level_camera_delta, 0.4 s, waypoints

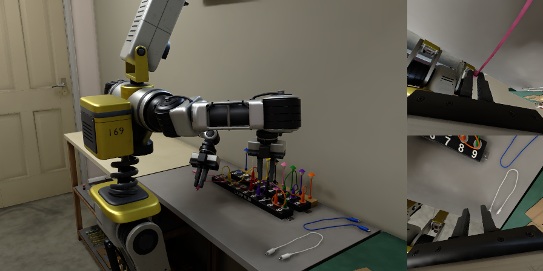R 196 445 1104, 0 100 0, 93 0 -36, 25. L -23 561 1322, -25 74 -62, 93 0 -38, 11. Base. Camera 643, 0 27 96, 100 1 0

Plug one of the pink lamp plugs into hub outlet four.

R500500500500500500500 L538483519528513486489
